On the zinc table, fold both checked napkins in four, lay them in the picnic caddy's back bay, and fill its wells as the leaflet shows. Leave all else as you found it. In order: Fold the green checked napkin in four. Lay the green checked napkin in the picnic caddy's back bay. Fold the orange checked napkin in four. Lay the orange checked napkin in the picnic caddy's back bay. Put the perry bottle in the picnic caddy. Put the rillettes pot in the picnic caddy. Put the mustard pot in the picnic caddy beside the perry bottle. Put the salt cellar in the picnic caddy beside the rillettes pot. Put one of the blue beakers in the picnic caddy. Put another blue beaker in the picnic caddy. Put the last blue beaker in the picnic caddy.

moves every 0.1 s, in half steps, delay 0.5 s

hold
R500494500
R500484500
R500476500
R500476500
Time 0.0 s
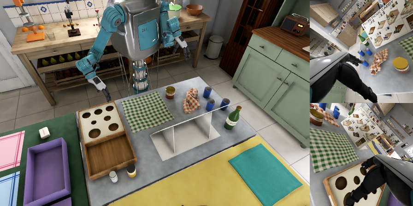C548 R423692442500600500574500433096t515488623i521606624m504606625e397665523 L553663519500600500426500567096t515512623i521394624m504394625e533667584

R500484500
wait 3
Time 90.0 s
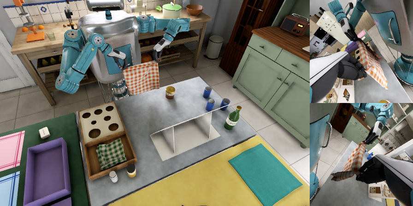C548 R454653464500600500599500517000t516547624i521559625m504553625e389649420 L512653490500600501579500562000t517452624i521440625m504449626e559626565

hold
hold
hold
hold
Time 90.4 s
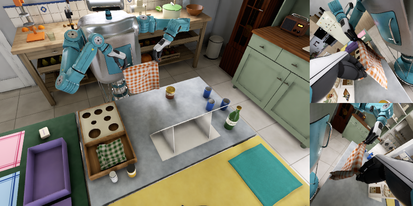C548 R454653464500600500599500517000t516547624i521559625m504553625e389649420 L512653490500600501579500562000t517452624i521440625m504449626e559626565

hold
hold
hold
hold
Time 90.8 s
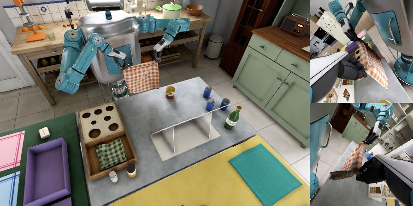C548 R454653464500600500599500517000t516547624i521559625m504553625e389649420 L512653490500600501579500562000t517452624i521440625m504449626e559626565

hold
hold
hold
hold
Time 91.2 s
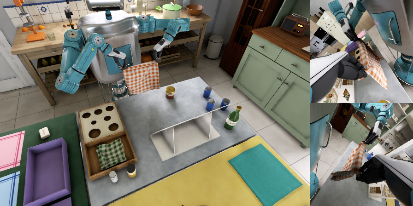C548 R454653464500600500599500517000t516547624i521559625m504553625e389649420 L512653490500600501579500562000t517452624i521440625m504449626e559626565

R512518494500496500500 L512516493
R524538485500492500500 L523534483498502500500
R525554473498490500500 L523548472498500500500
R517560463496490499500 L515556462496498499500e501514488
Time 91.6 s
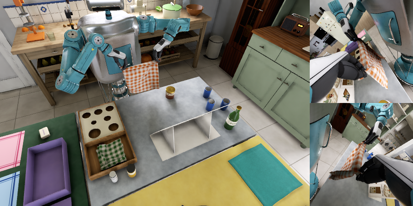C548 R454653464500600500599500517000t516547624i521559625m504553625e389649420 L512653490500600501579500562000t517452624i521440625m504449626e559626565

R502560457497492497500 L502558455494498499500
R493558453495494497500 L493558453495498497500
R493558451495496497500 L491560451495496497500
R498560448494498499500 L498558448494494499500
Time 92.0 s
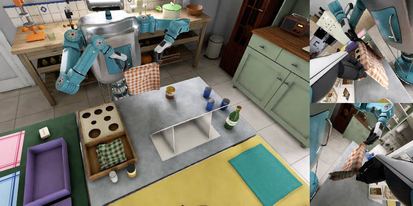C548 R456657463499600500598500520000t516547624i521559625m504553625e388652421 L514657489500600500579500561000t517452624i521440625m504449626e559627565

R508562447494500499500 L510560447492494498500
R520562443495502497500 L520562443493494496500
R528564441493502496500 L526564442493496496500
R530564441493502496500 L530564441492496498500
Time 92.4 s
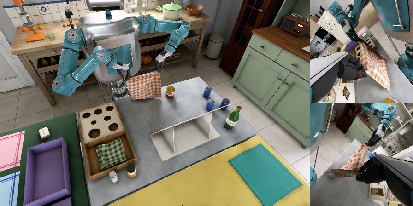C548 R457670454501600498597500526000t516547624i521559625m504553625e377658424 L515669480501600498578501562000t517452624i521440625m504449626e559632560

R530562441495504497500 L532564442492494498500
R532562442495504497500 L532562442495494497500
R532560442493504496500 L532560442495494497500
R532560444495504497500 L532560442492494498500e484524461
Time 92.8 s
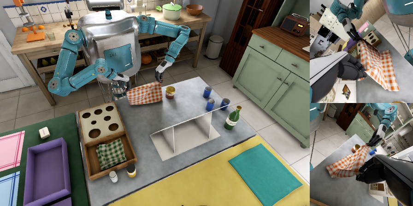C548 R460685441502600493596499526000t516547624i521559625m504553625e370663428 L518683467503600493575502566000t517452624i521440625m504449626e558640550

R531558446495504497500 L532560444492492498500
R531558446495504497500 L534558444495492497500
R532556444495504495500 L531556446495494497500
R534554444495504495500 L531554446494494499500
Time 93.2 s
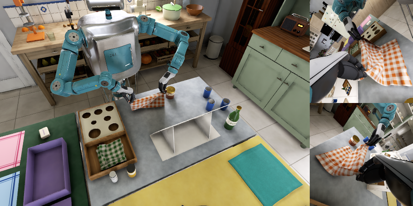C548 R466698428504599489597499524000t516547624i521559625m504553625e373667430 L524697454504599489573504568000t517452624i521440625m504449626e555647542

R533554446495506497500 L531556446494492499500
R533554448495506497500 L532556444494492499500
R530552450497504497500 L531550446494494499500
R530546452497504497500 L528546451497494497500
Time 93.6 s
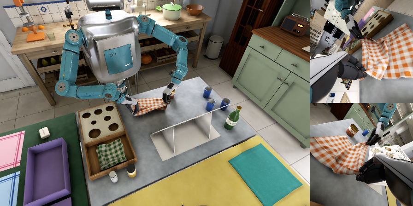C548 R472709418505599486597498522000t516547624i521559625m504553625e377669431 L530708443506599486570506571000t517452624i521440625m504449626e551651535

R526536459 L524540460497496497500
R520528468 L517532469
R510514482 L510518482
R503504495
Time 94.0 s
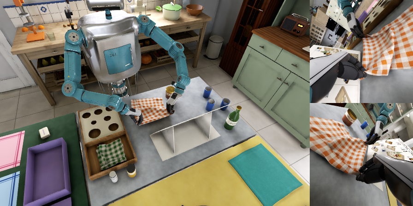C548 R478721406507598483598496519000t516547624i521559625m504553625e385671433 L537720432507598483567508574000t517452624i521440625m504449626e544657524

hold
hold
hold
hold
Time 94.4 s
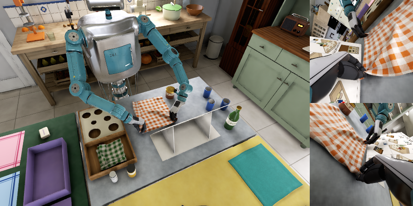C548 R483730397508598481598495518000t516547624i521559625m504553625e395671434 L541729423508598481565510575000t517452624i521440625m504449626e533660511

hold
Rt500509497i499493498m500498499 Lt499491496i500506498m500504497
Rt499499499i499497499m500503499 Lt499501499i500502499m500497499
Rt499487500i500502500m500509500 Lt498513500i500498500m500490499
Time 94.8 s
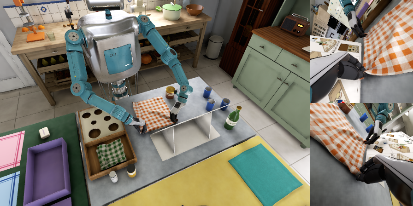C548 R484730396508598481598495517000t516547624i521559625m504553625e396671434 L542729422508598480565510575000t517452624i521440625m504449626e531659509

Rt499486500i500504500m500510500 Lt498515500i500497501m500489500
Rt500485500m500508501 Lt498517500m500489500
Rt500492500 Lt499509501m500495501
Lt500504500
hold
Lt500499500
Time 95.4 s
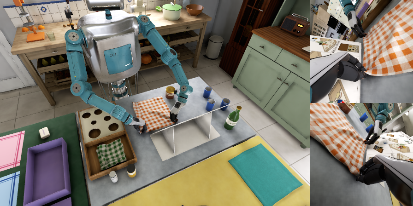C548 R484730396508598481598495517000t515544624i521559625m504556624e396671434 L542729422508598480565509575000t517455624i521440624m504446625e531659509

hold
hold
R487500493507498504500t500494500i500506500m500506500 L514502509501494502500t500506500i500494500m500494500
R473496485513494505500t500488500i500512500m500512500 L528500521503488505500t500511500i500489500m500489500
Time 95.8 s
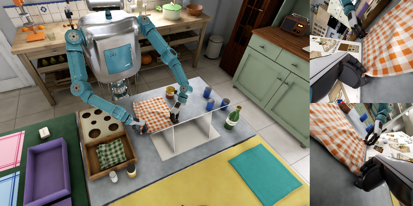C548 R484730396508598481598495517018t515530624i521563625m504564625e396671434 L542729422508598480565509575018t515470624i521437626m504437626e531659509

R468480488513494505500t500487500i500513500m500512500 L532488530503486505500t500513500i500487500m500487500
R475466500511496505500i500508500m500508500 L521472534503490503500
R503464530509496504500 L484468541505502503500e550488559
R532472555507494506500 L444472544509518504500e542486551
R553486574507494506500 L416486544512528503500
R559498580507494504500 L405496539514534503500
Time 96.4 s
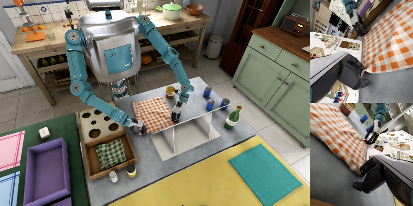C548 R480730395506599487598497520034t515523624i521572625m504572625e397669433 L546729425507598482560510579033t515477624i521429626m504429626e533659511

R561504580508494502500 L399502538514536503500
R558504575507494504500 L399504538514534503500
R547504562507496504500 L407512536514532503500
R533502545 L421520529511528505500
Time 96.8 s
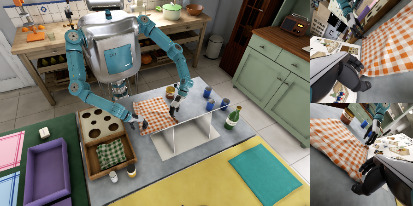C548 R482723403503600493597499523045t515517624i521577625m504577625e395668431 L540723434505599487564507576046t515483624i521423626m504422626e543658523

R515504522502498500500 L451532517507518504500
R506502508 L482538506
L498526501
L500510500
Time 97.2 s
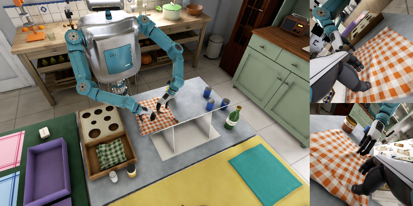C548 R495724419500600498596500527045t515516624i521577625m504577625e405669435 L519724442502600495581501559046t515483624i521423626m504422626e544658525

hold
hold
R490520498 L502504500
R481538495
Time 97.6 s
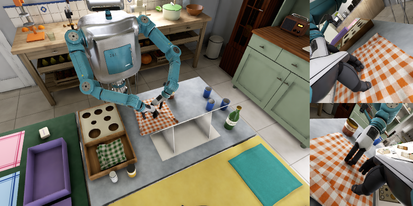C548 R498724423500600500596500528045t515516624i521577625m504577625e409670437 L510730445499600500587501550046t515483624i521423626m504423625e540662522

R464534485
R450518478
R440506474
R438502473
R439500471e446496483
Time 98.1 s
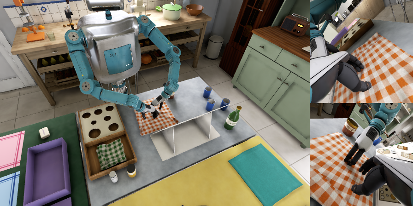C548 R497726423500600500596500528045t515516624i521577625m504577625e408670437 L510731445499600500587501550046t515483624i521423626m504423625e540662522

R439500471
R437500471 Lt501501500
R442494476
R462478497 Lm500499500
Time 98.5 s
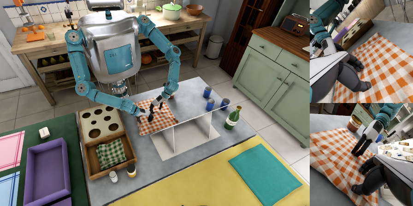C548 R486730419500600500596500528045t515516624i521577625m504577625e397673436 L510731445499600500587501550046t515484624i521423626m504423625e540662522

R488464526
R517472557 Li499499499
R538490583
R549500596
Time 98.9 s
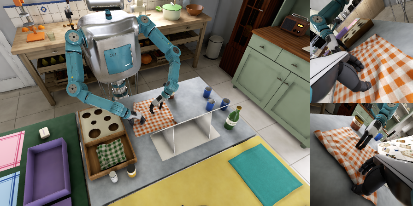C548 R473730413500600500596500528045t515516624i521577625m504577625e386672433 L510731445499600500587501550046t515484624i521423626m504423625e539662522

R551500598 Li500500501
R551498596
R549500596
R549502596 Li501501500
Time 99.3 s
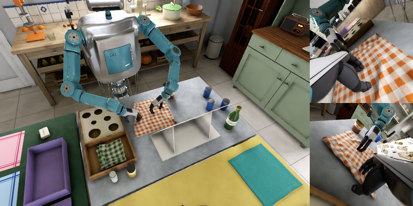C548 R472725420500600500596500528045t515516624i521577625m504577625e383673434 L510731445499600500587501550046t515484624i521423625m504422625e539662522

R545504587
R518522556
R487538520 Lm501500500
R461530491
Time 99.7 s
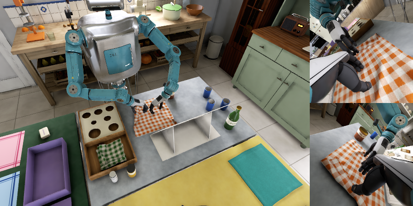C548 R483725441500600500596500528045t515516624i521577625m504577625e391678439 L510731445499600500587501550047t515484624i520422626m504422625e539662522

R446512477 Lm500501500
R438500473 Lt500499500
R437500473
R437502473 Lt499499500
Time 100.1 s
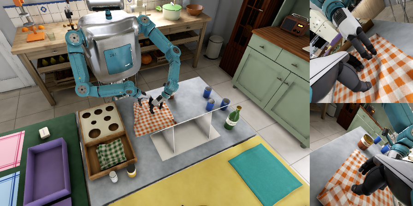C548 R489727455500600500596500528045t515516624i521577625m504577625e396681444 L510731445499600500587501550046t515484624i521423625m504422625e539662522

R438502473
R438500473
R438498473
R438492475 Li500499500
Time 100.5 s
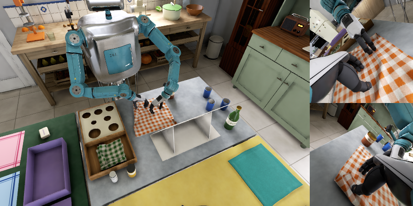C548 R477730451500600500596500528045t515516624i521577625m504577625e382681443 L510731445499600500587501550046t515484624i521423625m504423625e539662522

R447482479
R485466501
R529456525
R561458545 Lm500499500
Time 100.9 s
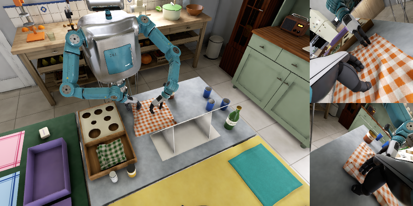C548 R466730446500600500596500528045t515516624i521577625m504577625e372679441 L510731445499600500587501550046t515484624i521423625m504423625e539662522

R572468552
R564478544
R546486531
R525492518
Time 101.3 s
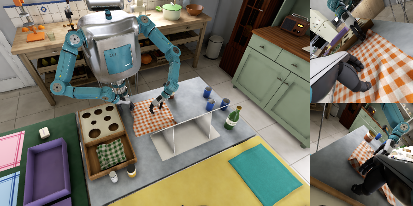C548 R457725444500600500596500528045t515516624i521577625m504577625e365675439 L510731445499600500587501550046t515484624i521423625m504423625e539662522

hold
Lm499500501
hold
Lt500500501
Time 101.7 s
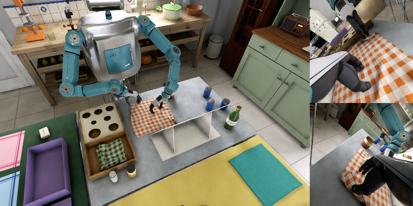C548 R470719453500600500596500528045t515516624i521577625m504577625e376678440 L510731445499600500587501550046t515483624i521422625m504422625e539662522

hold
R506504491500504500500t500505500i500494500m500494500 Lm500499500
R514510475500510500500t500511500i500489500m500489500 Lt501501500
R522514460500514500500t500512500i500488500m500488500
R525516455500516500500t500510500i500495500m500495500 Lm501500500
R523516454500516500500t500502501i500495500m500495500
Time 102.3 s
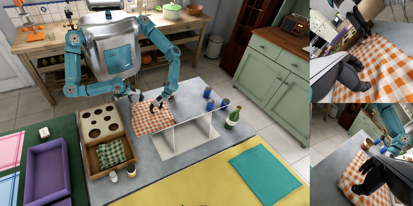C548 R473718455500600500596500528045t515516624i521577625m504577625e380679440 L510730445499600500587501550046t515483625i521422625m503423626e539662522

R521518456500514500500t500502500 Lt500501499
R513520462500510500500t500499500i500498500m500499500
R504524472500506500500t500506499i500496499m500498499 Li500501500
R496526481499504498500t499500500i500499500m500499500
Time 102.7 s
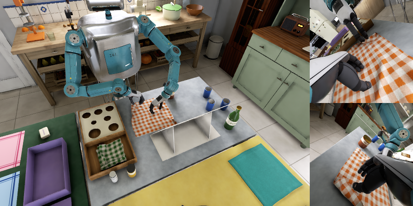C548 R476720449500600500598500521024t515527624i521566625m504566626e382679440 L510730445500600500587500550046t515483625i521422625m504423625e539662522

R491526486t500504499i500497499m500498499
R484522490t500500501i500501500m501500500 L502504500
R476518496m501500500
R465512502m500501501
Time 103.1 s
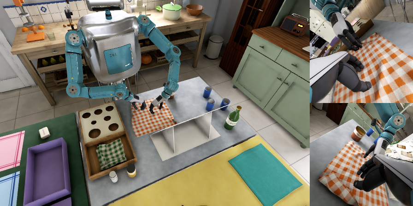C548 R479724442499600501599501513019t515529624i521563626m504563626e385679440 L510731445499600500587501549046t515484624i521422625m504423625e539662522

R455506506
R454502514 Lm499499500
R454500520t500500499
R457500525
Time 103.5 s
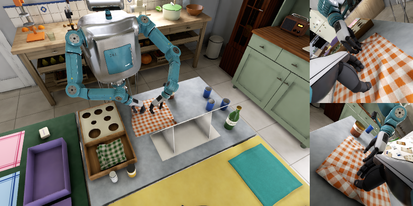C548 R477729438500600500599500511015t515532624i521561625m504562625e381680441 L510731445499600500587501550046t515484624i521423625m504423625e539662522

R461500528 Lt500499501
R462500530
R460500532
R460500530 Lm501500500
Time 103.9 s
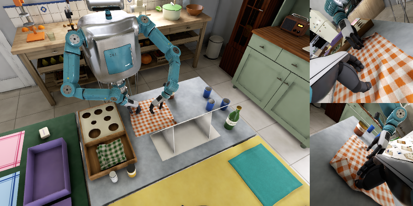C548 R469730440501600500599499511016t515532625i521562625m504563626e374680442 L510731445499600500587501550046t515484624i521423625m504423625e539662522

R459502527
R461492526
R465472525
R494460525501496502500
